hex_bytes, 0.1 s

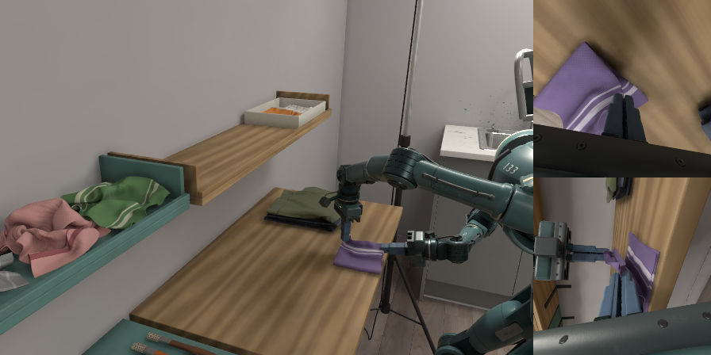R 371 667 1226, -92 17 35, 26 93 25, 3. L 255 646 1265, 0 100 0, -19 0 98, 3. Base. Camera 1509, 0 33 94, 100 -1 0

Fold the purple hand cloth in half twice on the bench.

82F84880E7FA807870FFF7E382F8388077FC7A7F2F800800800
